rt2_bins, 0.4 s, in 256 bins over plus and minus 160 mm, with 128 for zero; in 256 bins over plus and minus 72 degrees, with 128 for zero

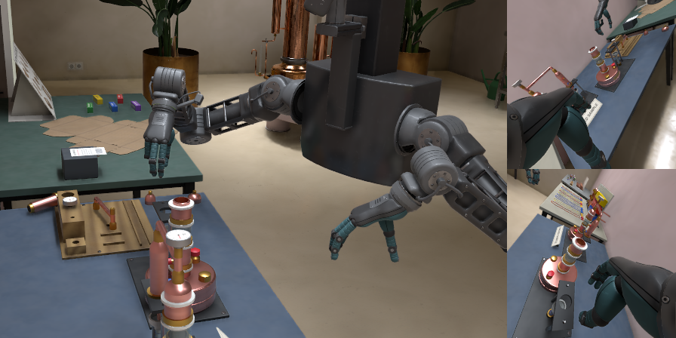R 438 -295 279, 1 -4 -100, 80 60 -1, 54, tips 15 15 124, 23 84 126, 6 83 125, -10 40 65. L 390 299 257, 0 -1 -100, -58 82 -1, 96, tips 15 12 123, 21 -106 124, 4 -106 125, -13 -107 122. Base. Camera 1390 920 851, -68 -64 -35, -70 71 5

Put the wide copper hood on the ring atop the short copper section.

0 87 78 103 129 128 130 95 128 128 128 128 128 128 128 128 128 128 128 128 128 128 128 128 128 128 0 128 128 128 128 128 128 128 128 128 128 128 128 128 128 128
